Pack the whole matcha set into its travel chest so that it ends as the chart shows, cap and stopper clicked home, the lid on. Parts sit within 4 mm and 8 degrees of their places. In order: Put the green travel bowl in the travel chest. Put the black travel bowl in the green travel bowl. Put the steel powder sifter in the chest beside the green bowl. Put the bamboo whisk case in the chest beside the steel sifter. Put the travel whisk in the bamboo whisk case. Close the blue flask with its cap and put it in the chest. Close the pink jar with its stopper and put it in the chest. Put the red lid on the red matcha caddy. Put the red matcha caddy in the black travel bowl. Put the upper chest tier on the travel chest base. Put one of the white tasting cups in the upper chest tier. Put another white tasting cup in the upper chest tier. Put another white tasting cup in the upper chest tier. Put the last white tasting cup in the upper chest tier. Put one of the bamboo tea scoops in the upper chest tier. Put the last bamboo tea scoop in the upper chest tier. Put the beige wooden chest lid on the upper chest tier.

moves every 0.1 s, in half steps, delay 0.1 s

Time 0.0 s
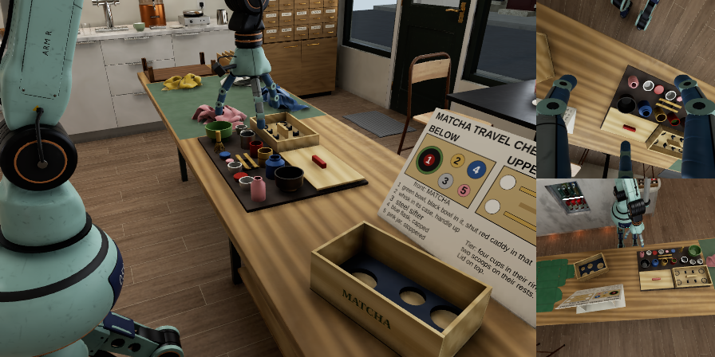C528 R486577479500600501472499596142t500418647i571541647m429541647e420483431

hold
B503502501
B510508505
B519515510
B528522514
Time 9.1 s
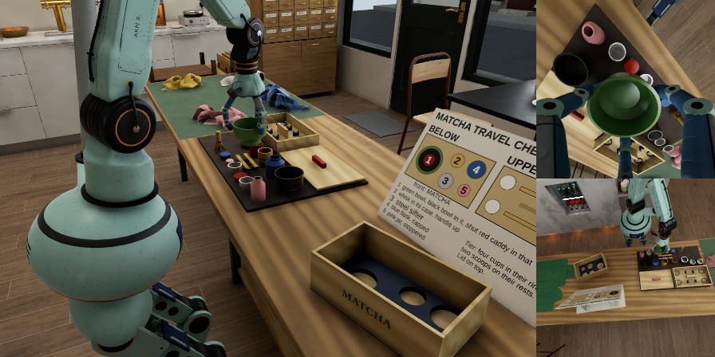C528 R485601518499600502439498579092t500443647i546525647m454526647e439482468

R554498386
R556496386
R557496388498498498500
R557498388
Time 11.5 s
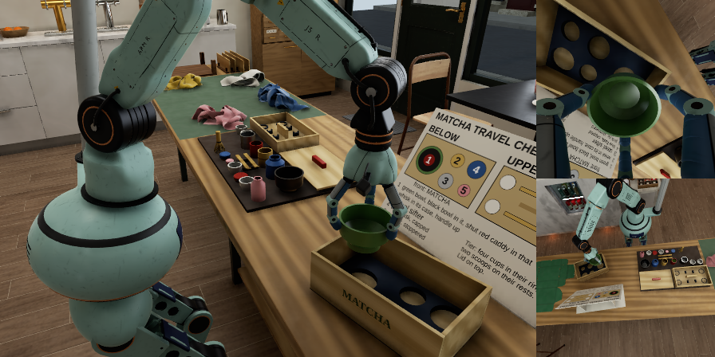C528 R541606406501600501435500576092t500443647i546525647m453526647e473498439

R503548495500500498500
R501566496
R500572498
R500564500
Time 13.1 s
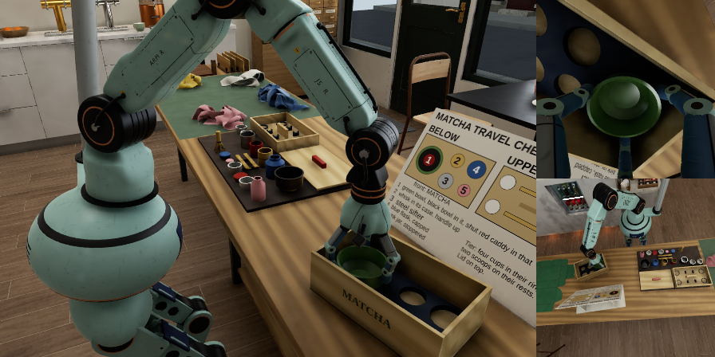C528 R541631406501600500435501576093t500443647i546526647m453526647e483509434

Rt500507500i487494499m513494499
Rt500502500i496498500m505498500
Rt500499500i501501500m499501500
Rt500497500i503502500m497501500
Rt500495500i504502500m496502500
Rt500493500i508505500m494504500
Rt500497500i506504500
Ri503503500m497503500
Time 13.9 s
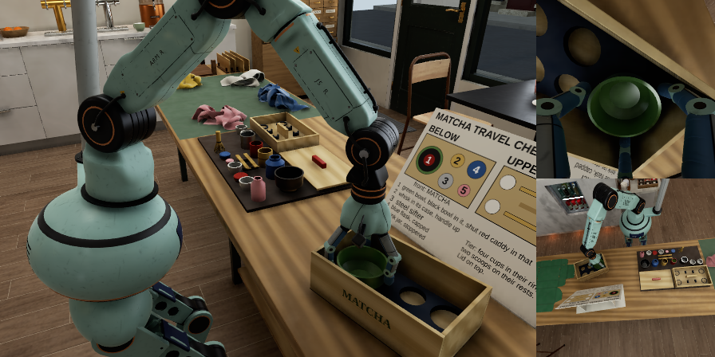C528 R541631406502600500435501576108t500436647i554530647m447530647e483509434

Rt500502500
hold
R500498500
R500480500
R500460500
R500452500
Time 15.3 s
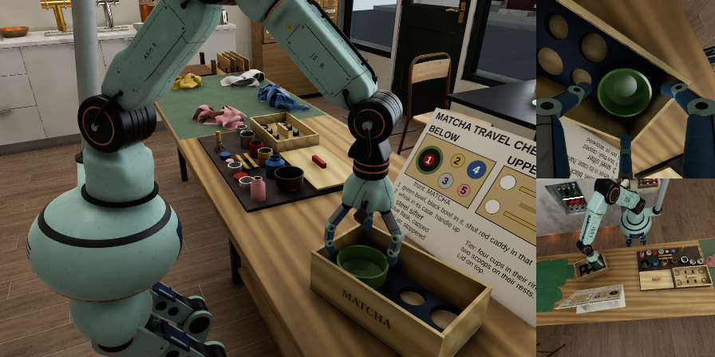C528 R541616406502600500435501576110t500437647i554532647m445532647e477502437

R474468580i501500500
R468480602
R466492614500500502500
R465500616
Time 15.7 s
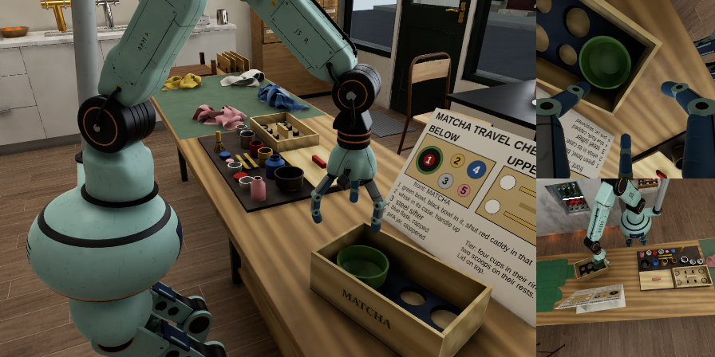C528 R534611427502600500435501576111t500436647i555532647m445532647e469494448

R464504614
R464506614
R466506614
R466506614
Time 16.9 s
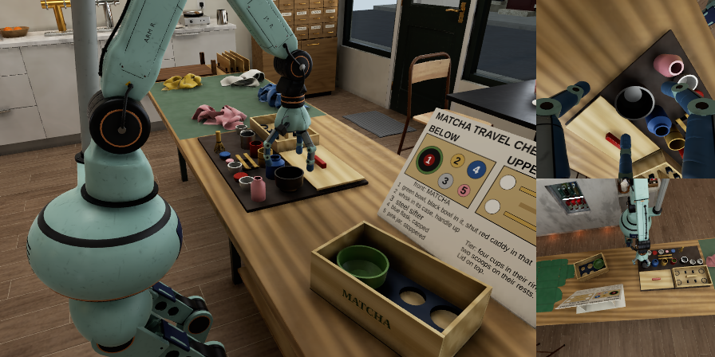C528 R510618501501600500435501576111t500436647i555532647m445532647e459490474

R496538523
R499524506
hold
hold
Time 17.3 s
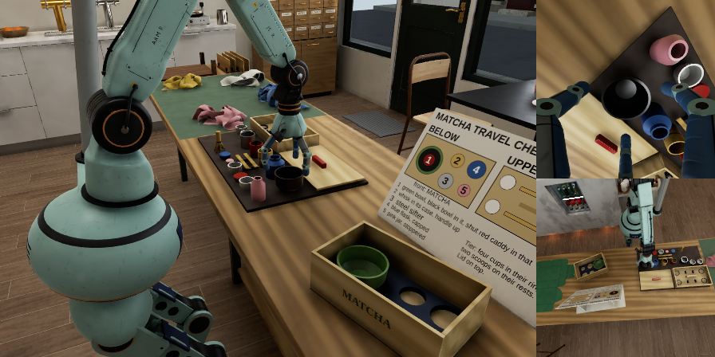C528 R510624504500600500435500576111t500436647i555532647m445532647e462493477

hold
R500514500t500506500i495497500m504497500
R500528500t500512500i490494500m510494500
R500530500i490494500
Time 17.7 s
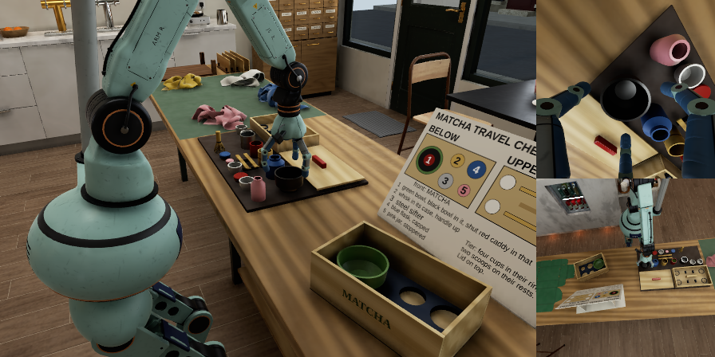C528 R509627504500600501435500576101t500442647i551529647m449529647e464494478

R500526500t500507500i490494500m510494500
R500516500t500504500i496498500m508495500
Rt500504500i496498500m504498500
Rt500505500i496498500m500500499
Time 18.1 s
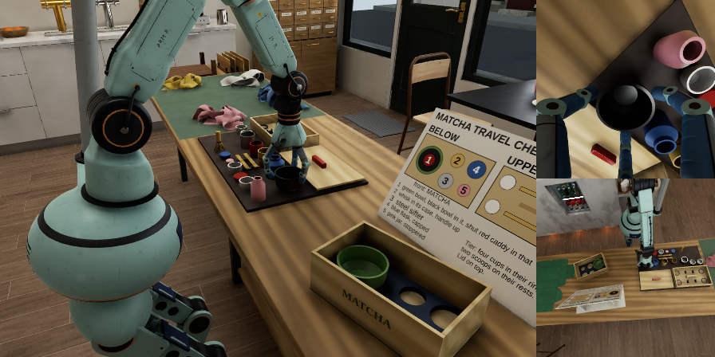C528 R509630504500600501435500576081t500451647i542524647m458524647e466496479

Rt500496499m504498499
Rt500505499i485491497m516491497
Rt500516497i474485492m527484493
Rt500523496i469483489m531483490
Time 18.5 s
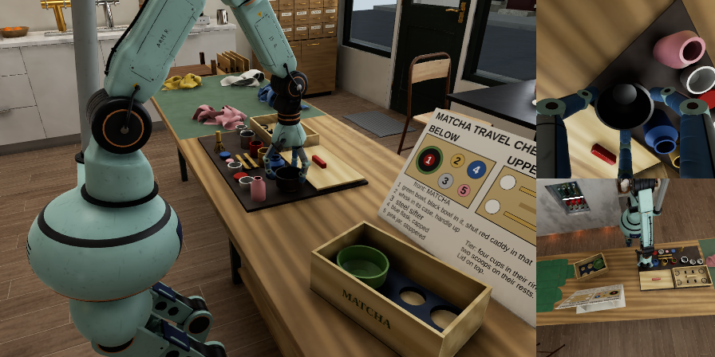C528 R509630504500600501435500576076t500450646i539521646m461521646e466496479

R500496500t500521496i472486491m528485491
R500484500t500518497i475488493m525487492
R500468500t500515498i478490495m522488494
R500454500t500513499i480491496m520490495
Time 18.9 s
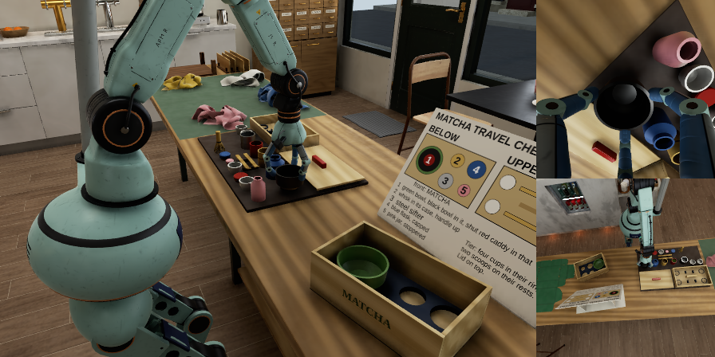C528 R509627504500600501435500576076t500450646i539521646m461521646e464494478

R500448500t500512499i482491496m519490496
R500454500i482492496m518491496
R500468500t500512499
R502482500
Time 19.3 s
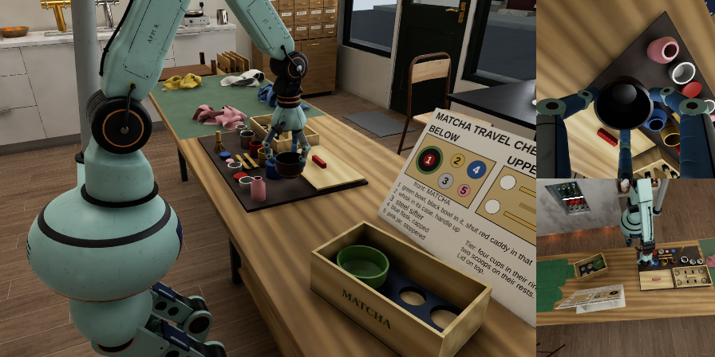C528 R509617504501600501435500576076t500450646i539521646m461522646e458490475

hold
hold
hold
R504484487
R510468468
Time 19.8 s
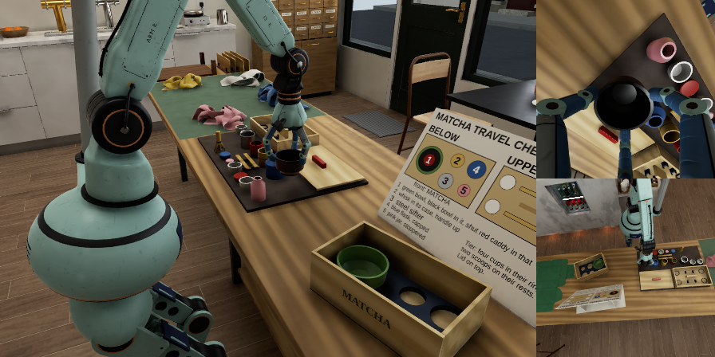C528 R510616503500600501435500576077t500450647i539521646m461522646e457489474

R519464436
R528468409
R533474392
R536480386
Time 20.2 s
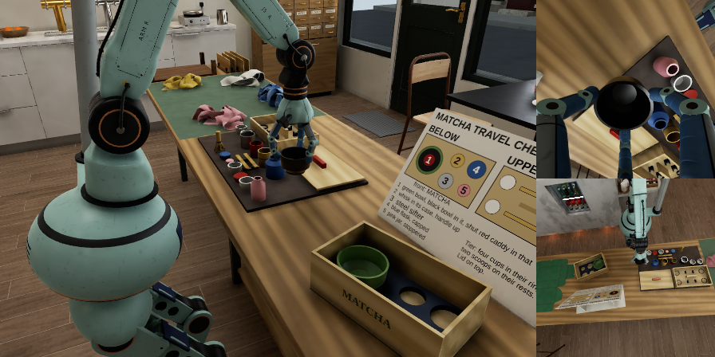C528 R515609488500600501435499576076t500450647i539521646m461522646e454487466

R537484383
R537486381
R537488379
R537488381
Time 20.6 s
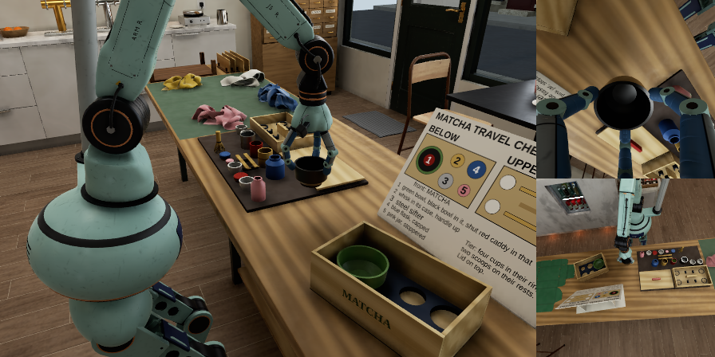C528 R523605462500600502435499576076t500450647i539521646m461522646e457487459

R537486383
R537486381
R537488381
R537490379
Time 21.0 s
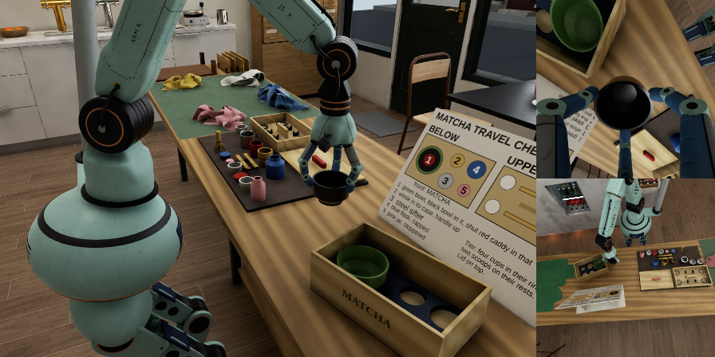C528 R532602436500600501435499576076t500450647i539521646m461522646e463490451

R539496379
R536508388
R527534414
R516556446
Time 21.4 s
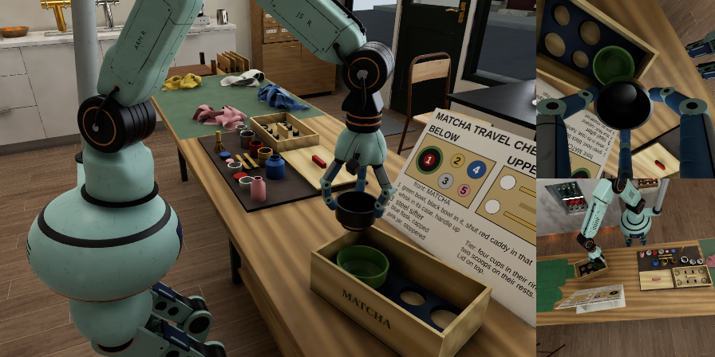C528 R540603411500600501435499576076t500450647i539521646m461521646e472497440

R508558476
R501548494m518490496
R500526500
hold
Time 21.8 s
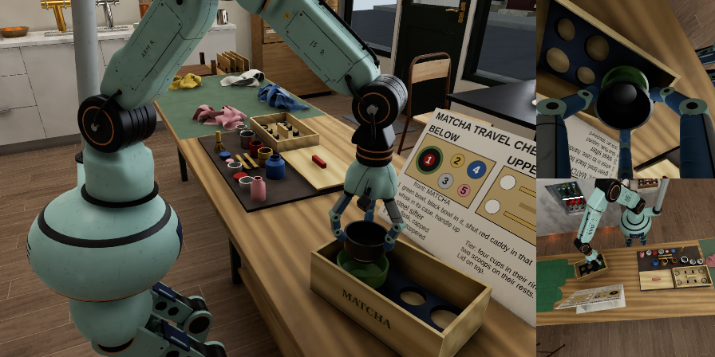C528 R541614406500600501435500576076t500450647i539521646m461521646e477502437

hold
hold
R498514502
R498530502
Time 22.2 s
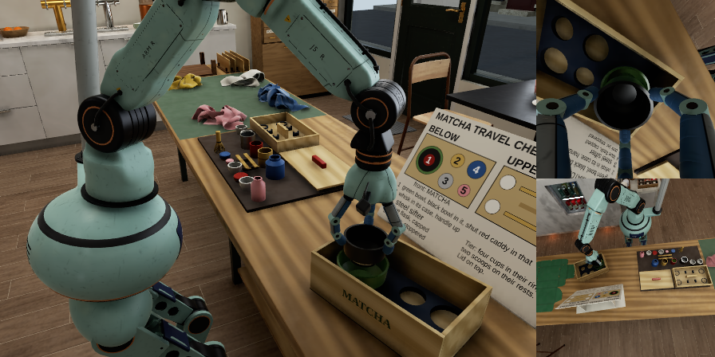C528 R541616406501600500435500576076t500450647i539521646m461521646e477502437

R500538500
R500538500
R500534500
R500528500
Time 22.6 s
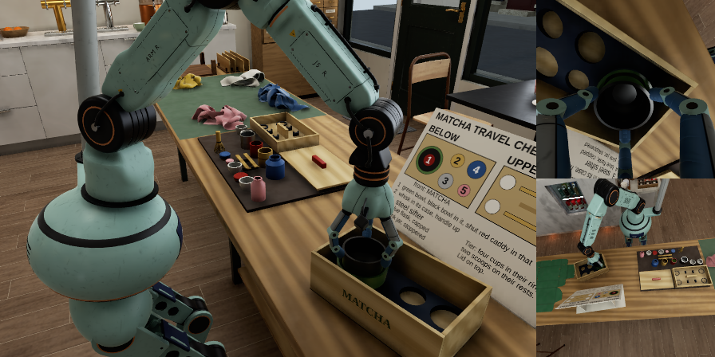C528 R541625406500600500435500576077t500450647i539521646m461521646e481506436

R500516500
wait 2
R498500500t500509499i487494498m514492497
Rt500503500i495498500m505497500
Rt500499500i501501500m499501500
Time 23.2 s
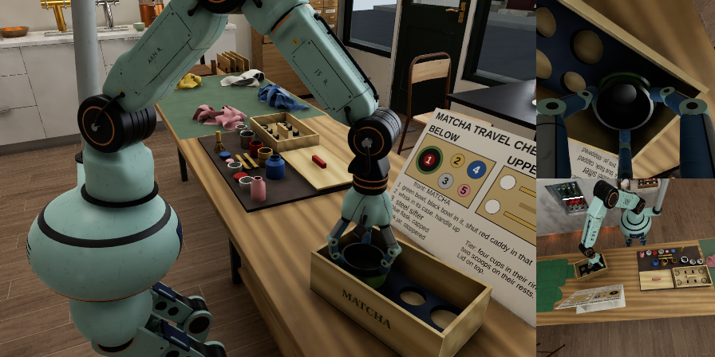C528 R541626406501600500435500576078t500449647i539522646m460521647e482507435

Rt500497500i503502500m498502500
Rt500495500i504503500m496503500
Rt500494500i508505500m492505500
Rt500498500i508505500m493505500
Rt500501500i504503500m496503500
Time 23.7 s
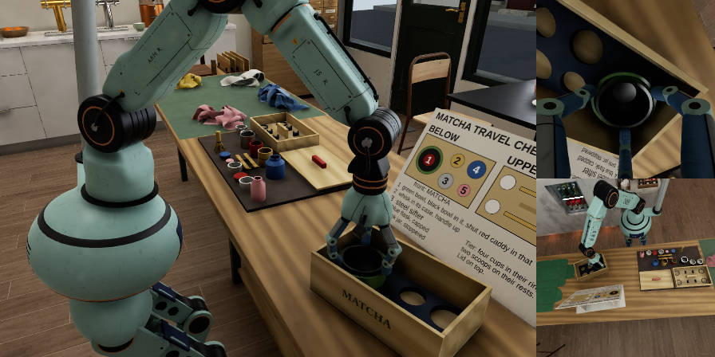C528 R541626406501600500435500576091t500443647i545525647m454525647e482507435

R500498500m500501500
R500488500
R500478500
R500474500
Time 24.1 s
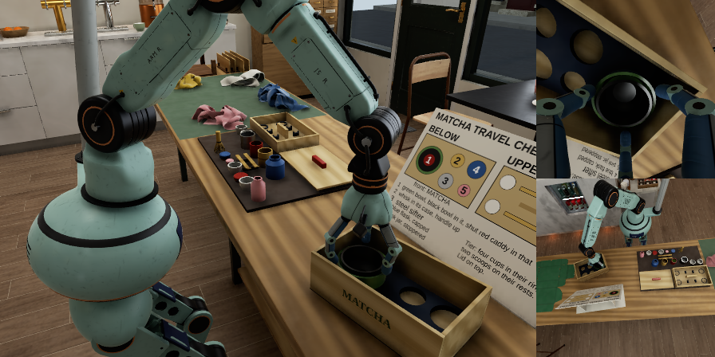C528 R541624406501600500435500576094t500445647i548527647m453527647e480505436

R502476500
R502486500
R500496500
hold
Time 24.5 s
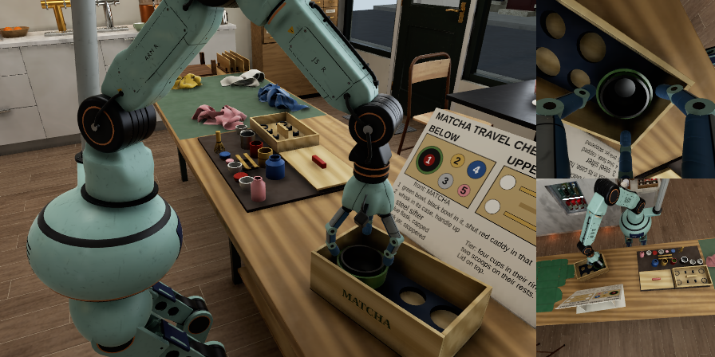C528 R541620406501600500435500576094t500445647i548527647m453527647e479504436

hold
R499476504500502500500t500505500i495498500m504498500
R497454515500506500500
R481454550500520502500i496497500m504498500
R468468589500534502500t500501500i499499500m501499500
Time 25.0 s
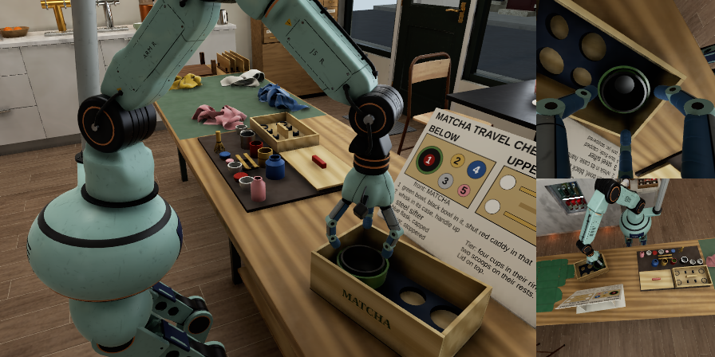C528 R540614409501600500439500579086t500449647i544526647m456526647e475499440

R461482611502542502500t500507499i491494499m509494499
R457494620502546502500t500503500i498499500m502498500
R455500622502548502500t500509499i489494499m511494499
R454504624504548501500t500499500i502502500m498502500
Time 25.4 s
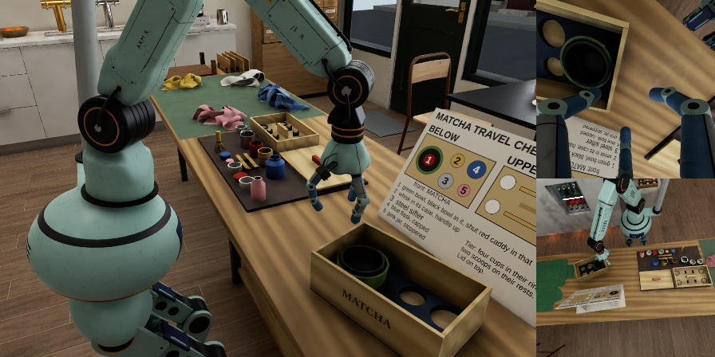C528 R531611433500600501467499595075t500454646i539522646m461522646e465492452

R456504624504548501500
R456504624504548501500
R455504622504548501500
R456504624506548501500m499500500
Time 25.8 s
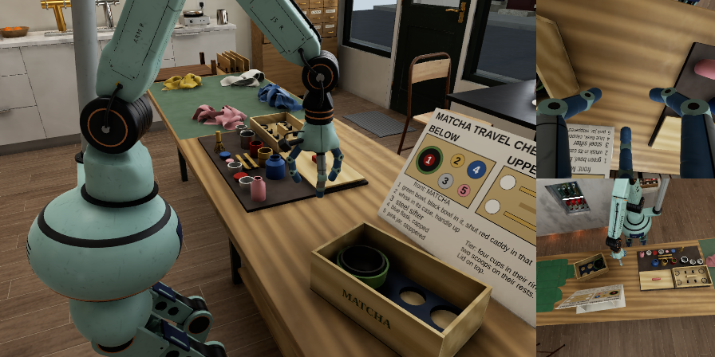C528 R521612460501600503503497600077t500453646i540524646m460524646e457488461

R454504626506548499500
R454506624504548499500
R456506624504548499500
R456504626506548499500
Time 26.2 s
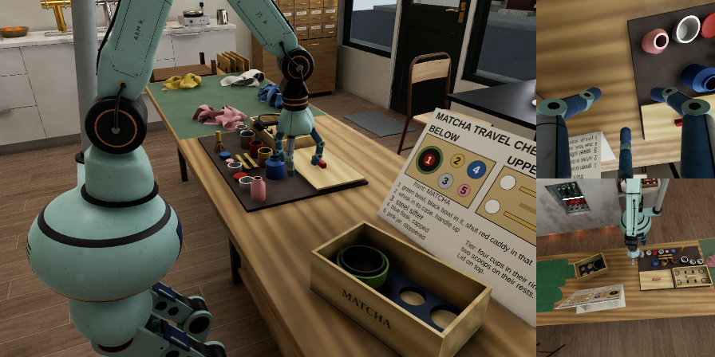C528 R510613488503600504539495592078t500453646i541524646m459524646e452486468

R456504626506548499500
R456504624506548499500
R456504626506548499500
R456504626504548499500
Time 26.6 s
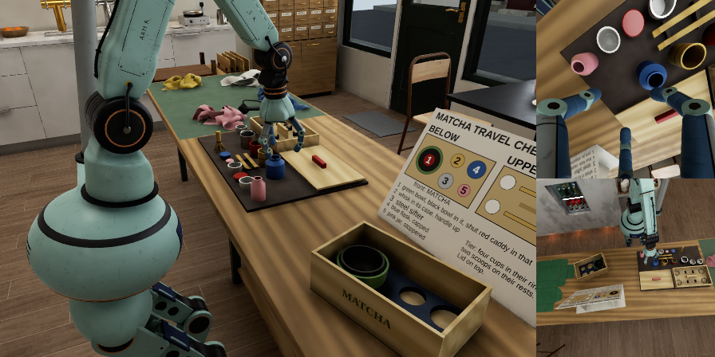C528 R500613515506600505570492571078t500453646i541524646m459524646e450487476

R456506626504548497500
R456506626504546497500
R456506626504546497500
R456506626504548497500
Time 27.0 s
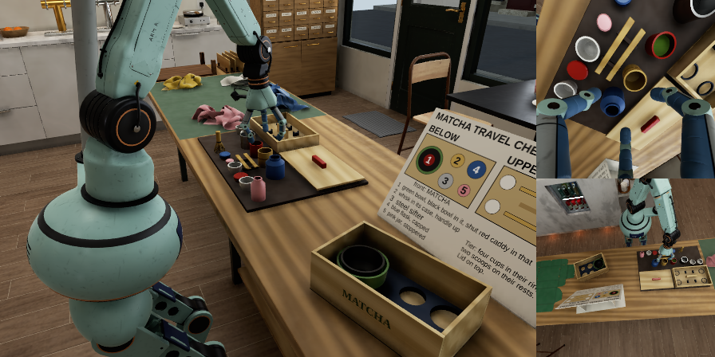C528 R490614542510599503590490542078t500453646i541524646m459523646e450492490

R455508628504548497500
R456512624504546497500
R461522617502544498500
R466530602502540498500
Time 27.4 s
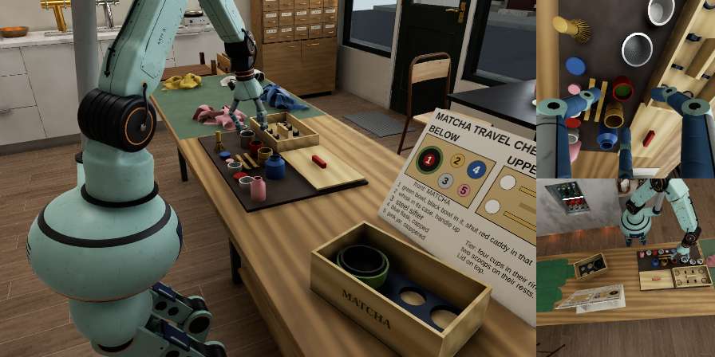C528 R480616569513599500599487507078t500453646i541524646m459523646e449502508

R479540563502524498500
R490542524502510500500
R497526505
hold
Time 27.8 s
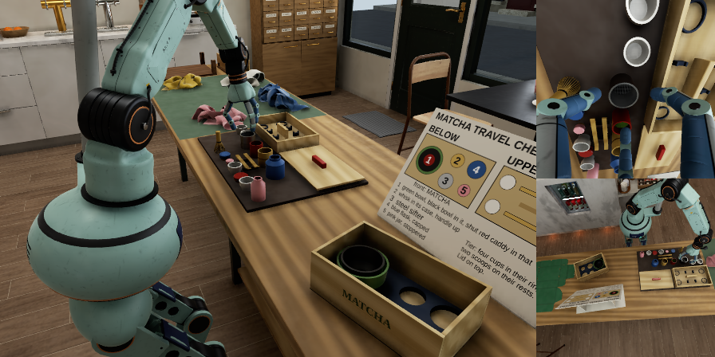C528 R476624581513599498599487491078t500453646i541524646m459523646e448509516

hold
R502500500
hold
hold
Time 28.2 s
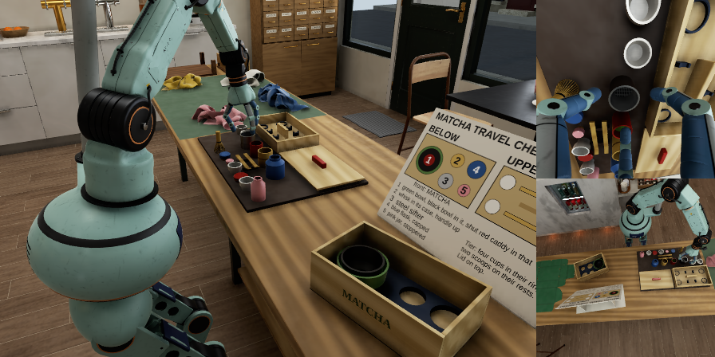C528 R476625581513599499599487491078t500453646i541524646m459523646e449509516

R500516500t500512500i490494500m510494500
R500532500
R500536500t500512500i490494500m510494500
R500532500t500501500i499499500m501499500
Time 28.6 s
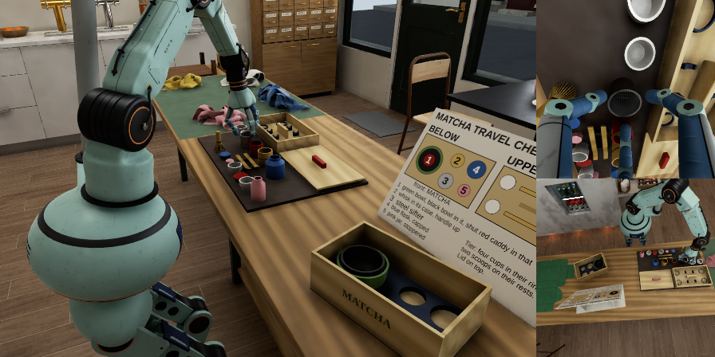C528 R476630581513599499599487491057t500464646i532519646m468518646e449512518

R500518500t500507499i492495498m509495498
R500506500t500515495i482489493m519489493
Rt500524491i472483487m529484487
Rt500522491i473484487m527485487
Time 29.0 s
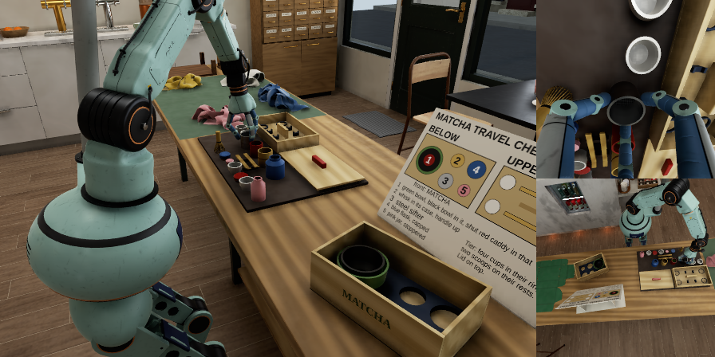C528 R476633581513599499599487491046t500469645i527516645m473516645e450513519

hold
R500498500i474486488
R500484500
R500468500i475486488m525485487
R500454500
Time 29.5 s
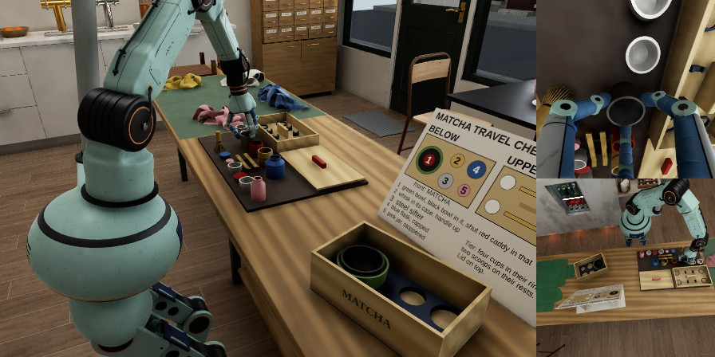C528 R476630581513599499599487491046t500469645i527516645m473516645e449511517

R500448500
R500454500
R500466500
R502482502
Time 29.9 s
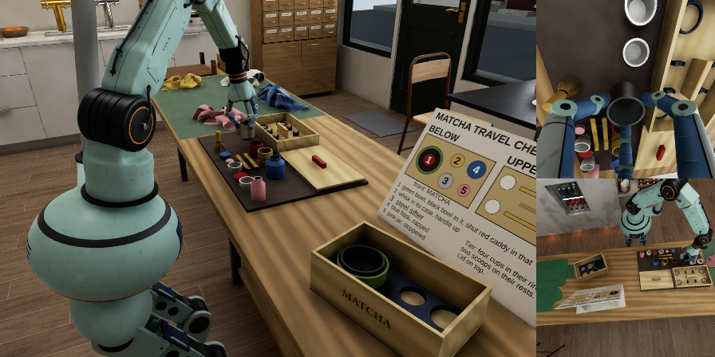C528 R476619581513599499599487491046t500469645i527516645m473515645e448507514

hold
R500502500
hold
hold
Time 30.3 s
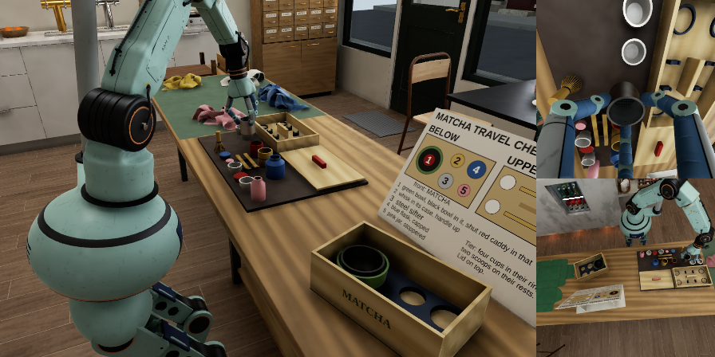C528 R476619581513599499599487491046t500469645i527516645m473515645e448506514

hold
R505482485500504500500
R512468467500510500500
R523466437500522500500
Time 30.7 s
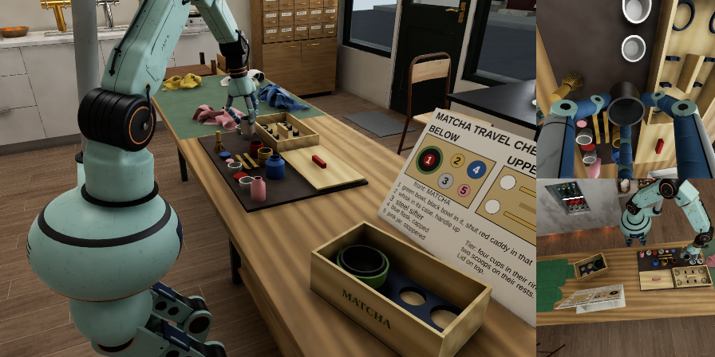C528 R478615576513599498598487486046t500469645i527516645m473515645e448504510

R532474409500532500500
R539480393500536500500
R540486385498538500500
R541490381498540500500
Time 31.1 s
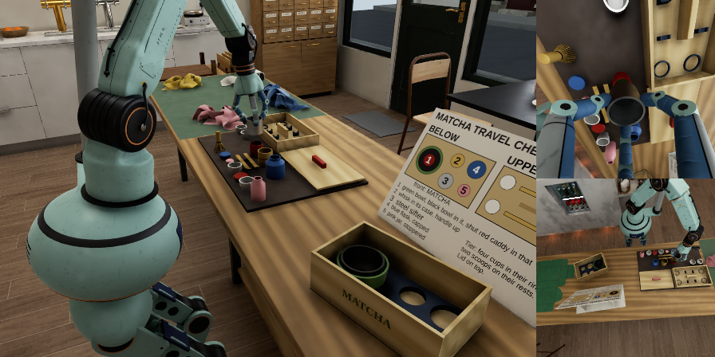C528 R486611555512599496592487462046t500469645i527516645m473515645e449495496

R541492383498540500500
R541494383498542500500
R543494382498542500500
R543494380498540500500
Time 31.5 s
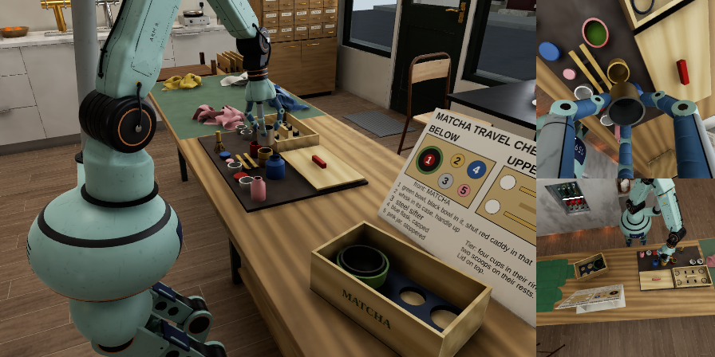C528 R495610529510599492576488436046t500469645i527516645m473515645e450489483

R543492382498540500500
R543492382498540500500
R543494382498540500500
R541494383498540500500
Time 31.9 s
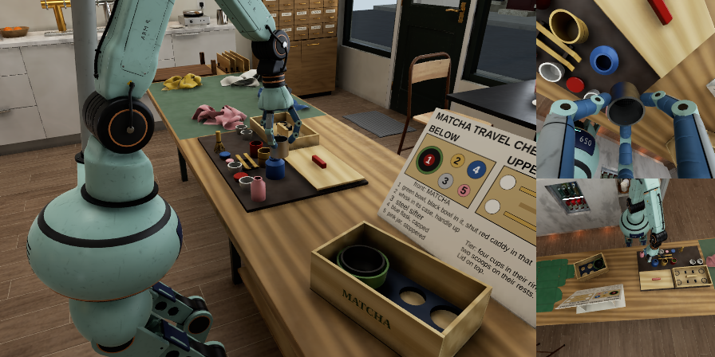C528 R505608503506599490553488416046t500469645i527516645m473515645e449486473

R543494380498540500500
R543492380498540498500t500521492m525484487
R543492380498542498500
R543494382498540500500
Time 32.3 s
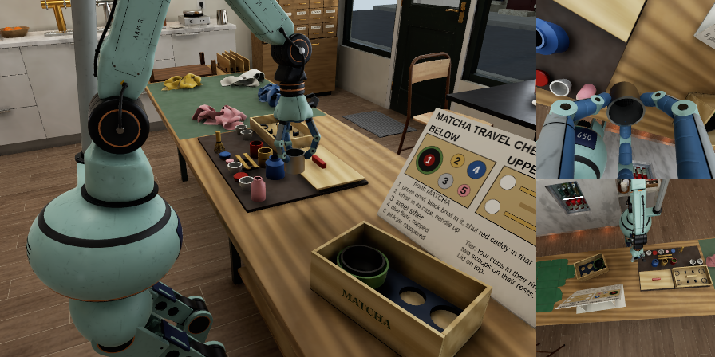C528 R514606477503599489525489404046t500469645i527516645m473515645e451485466

R545494382498540500500
R547494379498540500500
R545494380498540498500
R545494380498540498500
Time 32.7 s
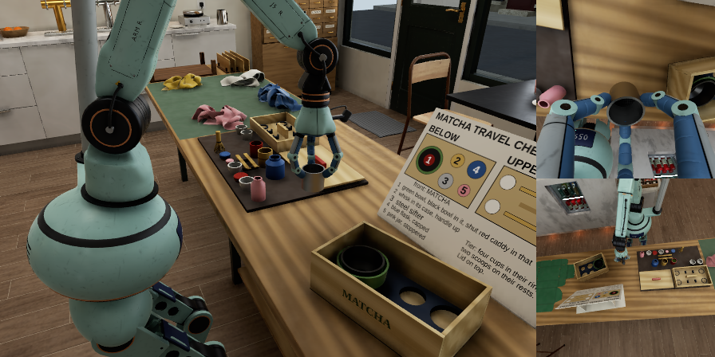C528 R524605451499599489494489401046t500469645i527516645m473515645e458488459

R545494380498540500500
R545494382498540500500
R545494382498540498500
R545494382500540498500
